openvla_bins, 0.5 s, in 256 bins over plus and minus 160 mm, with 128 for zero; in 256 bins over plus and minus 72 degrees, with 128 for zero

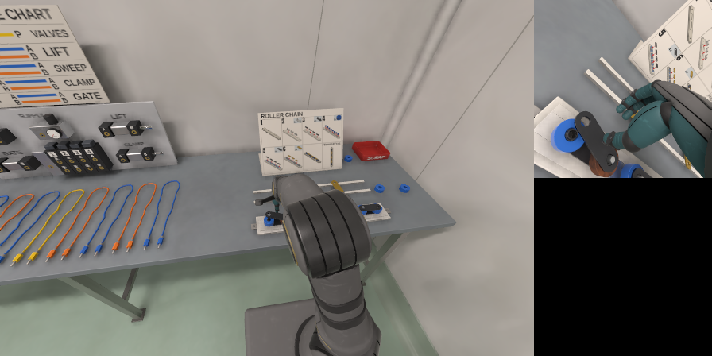R 36 106 753, 2 77 63, -6 -63 77, 33, tips 13 17 105, 18 63 106, 3 62 105. Base. Head -8 43. Camera 669, 0 -73 -68

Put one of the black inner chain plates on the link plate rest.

129 140 125 133 142 142 121 128 128 128 128 128 128 128 128 128 128 128 128 128 128
